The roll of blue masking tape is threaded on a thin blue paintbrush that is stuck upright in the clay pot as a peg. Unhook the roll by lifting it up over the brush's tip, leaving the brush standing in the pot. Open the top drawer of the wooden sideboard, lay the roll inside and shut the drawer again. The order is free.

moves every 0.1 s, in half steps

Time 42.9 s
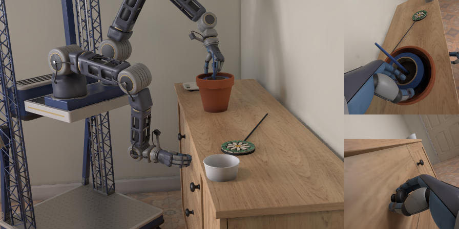C517 R512674688599514505507492401021t513521605i518556606m504552606r490549602e465594694 L539602740466594498431477568015t512480604i513442605m505463562r492466556e476503777

Rt503532486i499481493m500491495
Rt505541477i499476489m500487493
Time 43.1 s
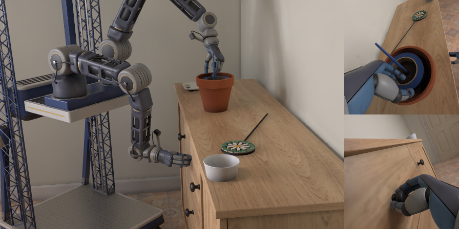C517 R512674688599514506507492401015t513524604i518553605m503550605r490548602e465594694 L539602740466594498431477568015t512480604i513442605m505463562r492466556e476503777

L498500501
Rt505536480m501489495r500499500 L497506502
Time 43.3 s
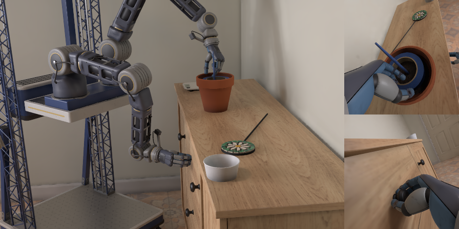C517 R513673688599514505507492401009t513528603i517551603m502548603r490548602e465594694 L539602741466594498431477568015t512480604i513442605m505463562r492466556e476503777

Ri499480492 L496510500
Rt504534481 L496514500
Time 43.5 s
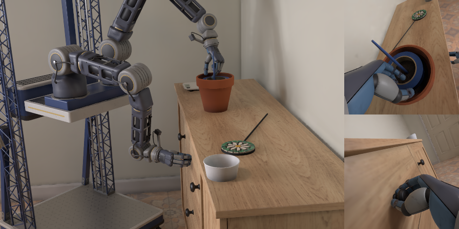C517 R513673688599514505507492401008t514528603i520550603m503549604r490548602e465594694 L539603740466594498431477568015t512480604i513442605m505463562r492466556e477503777

Rm501489495 L498518501
Ri496483493m501488495 L498516501
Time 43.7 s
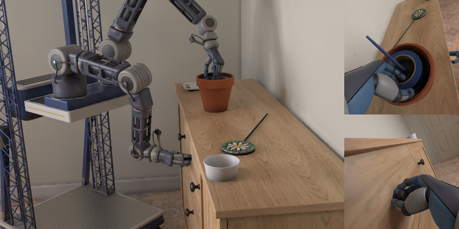C517 R513674688599514505507492401007t514528603i522548603m503549604r490547602e465594694 L539606740466594498431477568015t512480604i513442605m505463562r492466556e478504777

L498512501
hold
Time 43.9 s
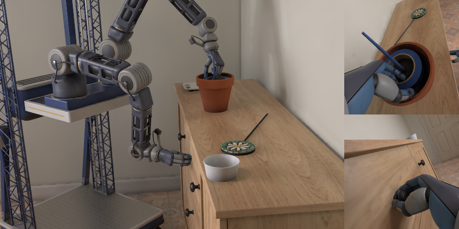C517 R513673688599514506507491401008t511528603i516549603m503550605r490547602e465593694 L539607741466594498431477568014t512480604i513442605m505463562r492466556e479504777

Rm501486493
hold
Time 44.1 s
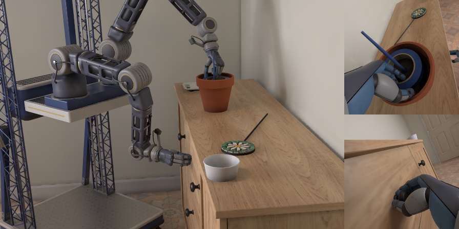C517 R513673688599514506507491401008t511528603i516549603m501549604r490547602e465593694 L539607741466594498431477568014t512480604i513442605m505463562r492466556e479505776

hold
R485506495 L498498501498498501500t500496500i500505500
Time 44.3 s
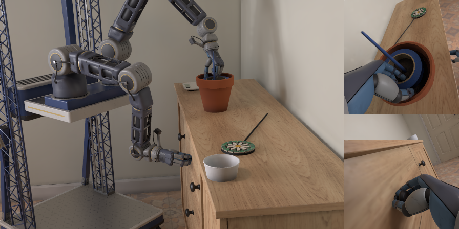C517 R513672688599514506507491401008t511528603i516549603m500549604r489547602e465593694 L539607740466594498431477568014t512480604i513442605m505463562r492466556e479505776

R478506494 L498498501498498504500
R464506494 L497498502i500505500
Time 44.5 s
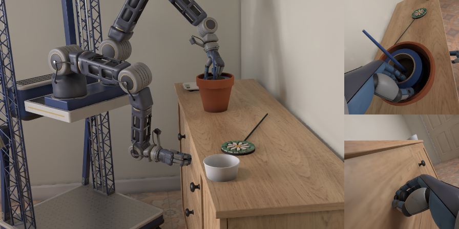C517 R512672688599514506507490401008t511528603i516549603m500549604r489547602e465593694 L539607741465593497431476568011t512478604i513446605m505463562r492466556e479505777

R448506491t507535480i501482492m504490495 L497498502498500501500t500501500i500505500
R434506490 Lt500502500i501505500
